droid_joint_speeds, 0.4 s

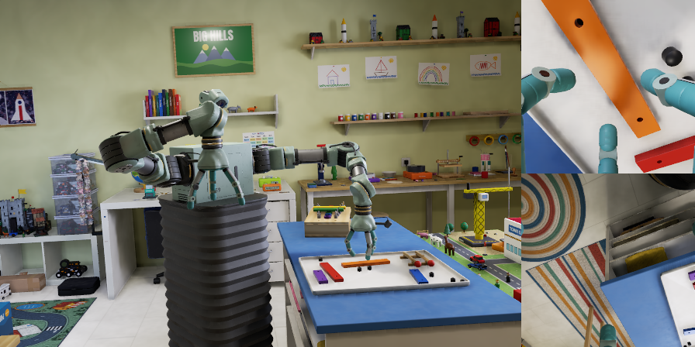R joints 111 51 -84 106 -122 136 97, 444 -275 331, 0 0 -100, 0 100 0, 142, tips 0 -82 147, 71 41 147, -71 41 147. L joints 96 56 -118 101 -114 78 -8, 472 346 46, 0 0 -100, 86 -51 0, 62, tips 0 39 146, 34 -20 146, -33 -19 146. Torso joints 363. Base. Camera 1598 -1043 557, -77 63 -11, 63 77 -5

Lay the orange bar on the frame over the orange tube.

[0.00, 0.00, 0.00, 0.00, 0.00, 0.00, 0.00, 0.00, 0.000, 0.000, 0.000, 0.000, 0.000, 0.000, 0.000, 0.000, 0.000, -0.14, -0.03, 0.01, -0.07, -0.03, -0.12, 0.04, 0.57, 0.000, 0.000, 0.000, 0.000, 0.000, 0.000, 0.000, 0.000, 0.000, 0.000, 0.000, 0.000, 0.000]
